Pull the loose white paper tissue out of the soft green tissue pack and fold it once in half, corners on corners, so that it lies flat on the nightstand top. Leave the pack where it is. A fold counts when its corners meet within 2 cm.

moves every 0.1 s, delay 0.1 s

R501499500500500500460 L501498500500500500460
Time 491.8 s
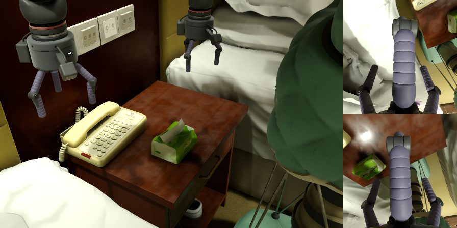C534 R519605476500600500552500586102e559467483 L445589393500600500552500586102e489461355

R500499497500499500460 L504500502500499500460
R499500494499497501460 L510503505501497499460
R496501488499495502500 L519508511501495499500
R494503482498492502460 L528512517502492498460
R491505475497489503460 L537517523503490497460
R489506470497487504460 L544521527504487497460
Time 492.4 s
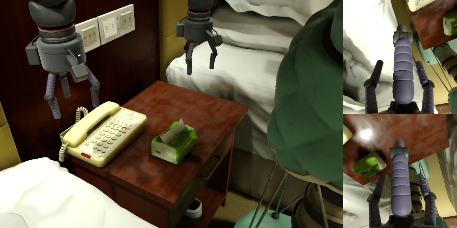C534 R518606473499600499547502588070e558467481 L450591396501600501547498588070e489462357

R488507466496485505500 L549523530504486496500
R487507464496484505500 L550524531504486496500
R486507464496484505500 L551524531504486496500
R486508465496483505500 L550524531504486496500
R487509467496484505500 L550524531504485496500
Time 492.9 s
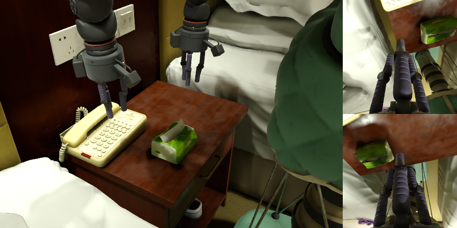C534 R513610459494600493527509596030e552470476 L469602408506600507529492595030e490466365

R489509470496484505500 L549524531504485496500
R490512473496488504500 L544526529504487496500
R490515475 L538527526503490497500
R491516480 L527525521
R493514486 L518520515
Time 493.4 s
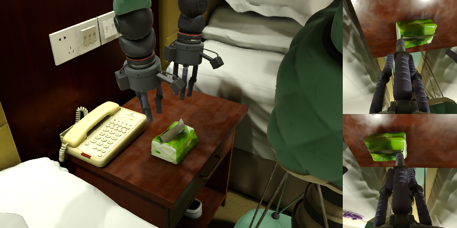C534 R507615447490599486507515599030e546475471 L488613421510599514509486599030e494474375

R497509491 L509512509
L505506504
L502501501
hold
hold
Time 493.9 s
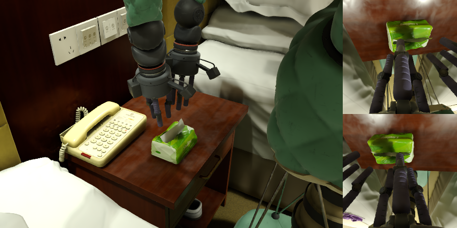C534 R505619443490598486506515599030e543479469 L493619425510598514507485599030e495480379

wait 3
R502498500 L502497499
hold
hold
R502498499
hold
hold
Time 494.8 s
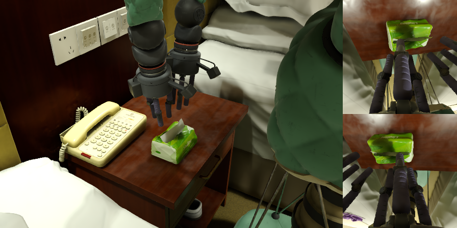C534 R505619443490598485506515599030e543479469 L493619425510598514507485599030e495479379

R501500499 L501500500
R502505499 L502505500
R504512499500501500500 L503512500
R506521499 L505521500500501500500
R506526499500502500500 L506526500500502500500
R506527499 L505527500
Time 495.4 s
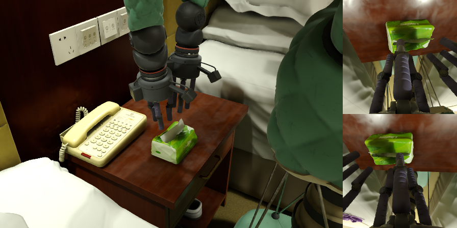C534 R506622443490598485507515599030e543482469 L494622425510598514507485599030e495483380

R505524499 L504524500
R504520499 L503520499
R503516499 L503516499
R502510499 L502509499
hold
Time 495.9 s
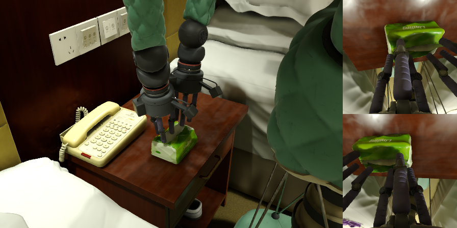C534 R508633443490598485508515598030e544492468 L495633425510598514508485598030e495493381

hold
hold
R501498500500500500476 L500499500500500501476
hold
hold
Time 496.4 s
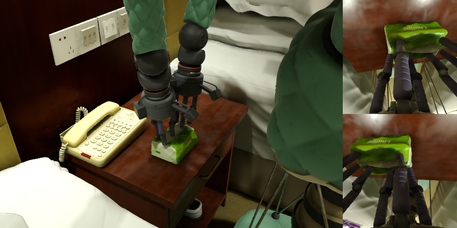C534 R508634442490598486508515598030e544494468 L495634425510598514509485598030e495494381

L501498500500500500500
hold
hold
R501498499
R501493499 L501493499500500500497
R501486500 L501486499
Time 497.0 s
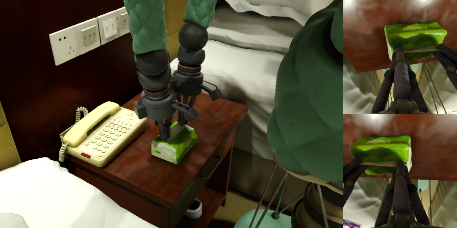C534 R508634442490598485508515598004e544494468 L495634425510598514509485598004e495494381

R501477500 L501476500
R501468500 L502468500500500500507
R501459499 L501459500
R501451499 L501451499
R501446500 L501446499e501452495
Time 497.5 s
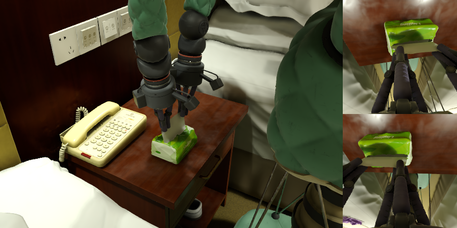C534 R508625442490598486508515598004e545484468 L495624425510599514508485598004e496485380

R502444499 L501444499
R502445499 L502445499
R502447499500500500500 L501447500
R502453499 L501453500
R501460499 L501460500
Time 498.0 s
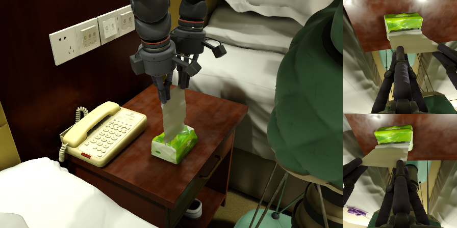C534 R508602442490598486508515599004e549463467 L495602425509599514508485598004e499464376

R501470499 L501470499
R501479500 L501478499
R501488500 L501487500
R501494499 L501493500
hold
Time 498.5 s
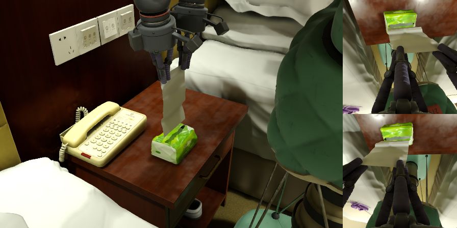C534 R508590442490598486508515599004e553452466 L495590425510598514508485598004e502454373

hold
hold
hold
hold
hold
R506500506 L506500506
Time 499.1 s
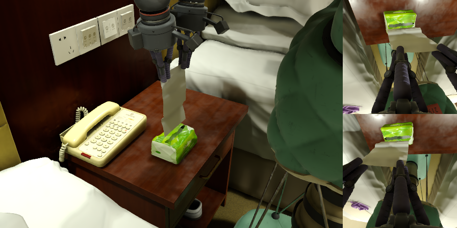C534 R508589442490598486508515599004e553452466 L495589425510598514508485599004e503454373

R513501514 L512501513
R523502525501501499500e511499521 L523503525501501500500
R532504534 L531504535
R540505542 L539506543
R544507548 L543507548501500499500
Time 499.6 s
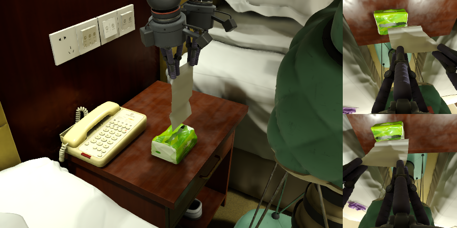C534 R516591451490599486509515599004e557452472 L503591433510598514509485598004e505455379

R545508551501500500500 L545508551
R542511551501501499500 L543511551502501499500
R531519549 L531520549
R517528546 L516528546
R497536538 L496536538
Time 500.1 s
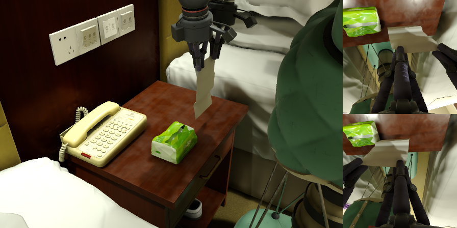C534 R532596472490599487510514598004e571454487 L519596455511598515510484598004e515461398

R481540530 L481540531
R472538524 L472539524
R469535521 L468536521
R469532521501500501497 L468533520
R469531521 L469532521
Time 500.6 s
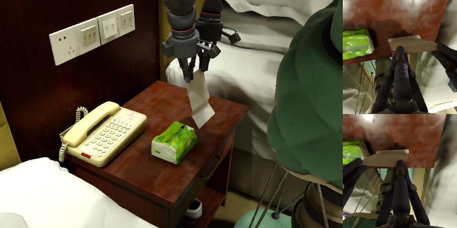C534 R524613485491599487510514598004e566471495 L511613468512598516510483598004e512479409

R469530522 L470530521
R470529521501500500507 L470529521
R471527521 L470527520
R472526520 L471527520
R472526520 L472526519
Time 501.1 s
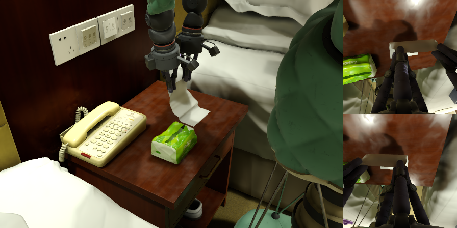C534 R511626494491599487510514599004e558487496 L498626477512598516510483598004e509497413

R473525519 L473525519500499501500
R477521516 L477521516
R483515512501499501500 L483515511
R493503504 L494503504
R503492497 L504492497
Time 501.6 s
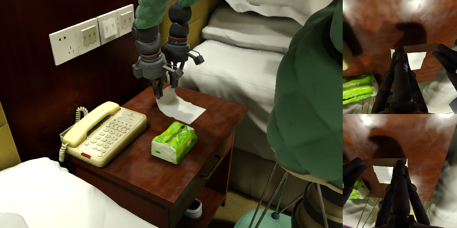C534 R501636502491599487509514599004e554502495 L488636484511598515509484598004e510516416

R513483489 L513483490
R521481484500501500500 L520481484
R527485480 L526486480500501499500
R530492478 L529492478500501499500
R531501477499501500500 L530501477
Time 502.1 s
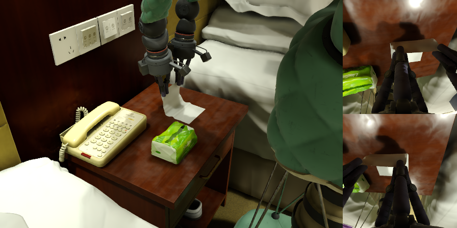C534 R508631497490599488510513599004e556495496 L495631479511598516509483598004e509507415

R530509477 L529508478500501500500
R526514480 L526514480
R522518482500501500500 L522517484499501500500
R517517486 L518517487499501500500
R513515490500501500500 L513514490
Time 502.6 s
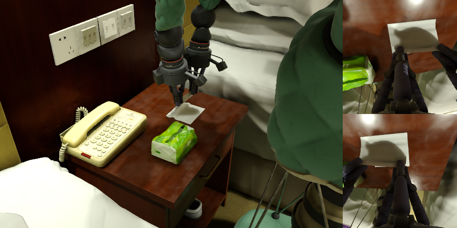C534 R519636489490599487511514598004e560495498 L506636471511598515511484598004e510504413

R508508494 L508508494
L503503496
L501500498
hold
hold
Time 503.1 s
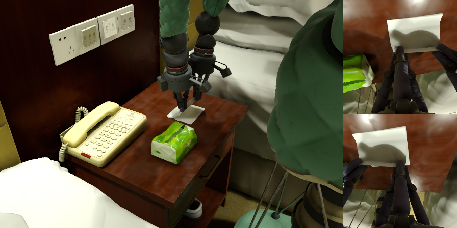C534 R522639487490599487512514598004e561498498 L508640469511598515511484598004e511506413

hold
hold
hold
R500498498
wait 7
R505503498 L504502498500500501500
R508507496 L508506497
R512512495499501501500 L512511496
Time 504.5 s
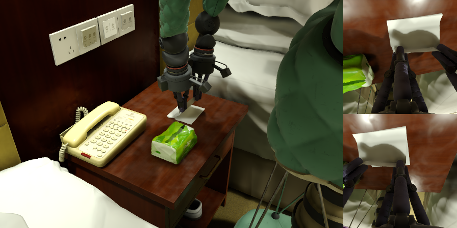C534 R522640487490599487512514598004e561498497 L508640469511598515511484598004e511506413

R512514495 L512514496
R510514495 L510514496
R507512496 L507512496
R504507497 L504507497
hold
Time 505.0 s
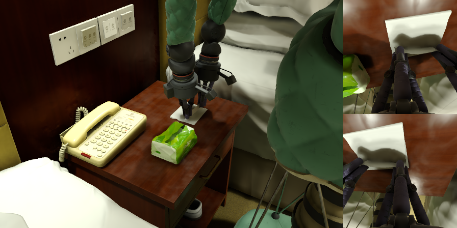C534 R526646485489598486512515598004e563504498 L513646468511598514511485598004e513511414

hold
hold
hold
R501499499500500500516 L501499499500501500516
hold
hold
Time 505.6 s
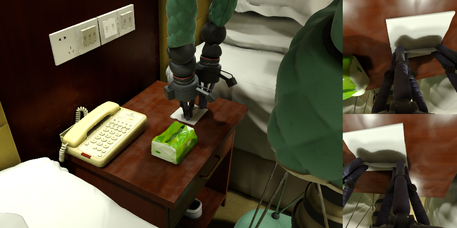C534 R526647485489598486512515598004e563505498 L513647468511598514512484598004e513512414

hold
hold
hold
L500498498
R501495499500499499500 L501495497499499499500
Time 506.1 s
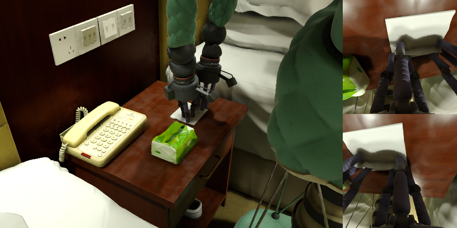C534 R526647485489598486512515598020e563505498 L513647468511598514512485598020e513512414

R502492499499497498500 L502492496498497498500
R504490499498496496500 L504490495497496497500
R506492498497495495500 L505491493497495496500
R507495497496495494500 L508495491496495495500
R509498495496494494500 L510499489496494494500
